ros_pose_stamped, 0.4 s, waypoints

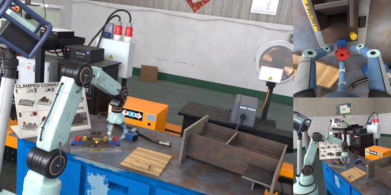R 429 -71 960, -1 -1 -100, 100 -3 -1, 50, tips 0 -33 147, 28 16 146, -29 17 146. Base. Camera -982 -718 1624, 91 32 -26, 36 -92 13
pose: {position: {x: 0.4294, y: -0.0708, z: 0.9596}, orientation: {x: 0.717, y: 0.698, z: -0.006, w: 0.001}}
gripper: {position: 0.0500}
thumb: {thumb_x: 0.0000, thumb_y: -0.0329, thumb_z: 0.1469}
index: {index_x: 0.0285, index_y: 0.0165, index_z: 0.1464}
middle: {middle_x: -0.0286, middle_y: 0.0167, middle_z: 0.1465}
base: {forward: 0.0000, left: 0.0000, turn_left: 0.000}

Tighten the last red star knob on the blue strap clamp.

pose: {position: {x: 0.4295, y: -0.0709, z: 0.9596}, orientation: {x: 0.348, y: 0.937, z: -0.004, w: 0.004}}
gripper: {position: 0.0503}
index: {index_x: 0.0288, index_y: 0.0172, index_z: 0.1465}
middle: {middle_x: -0.0288, middle_y: 0.0168, middle_z: 0.1465}
base: {forward: 0.0000, left: 0.0001, turn_left: 0.000}
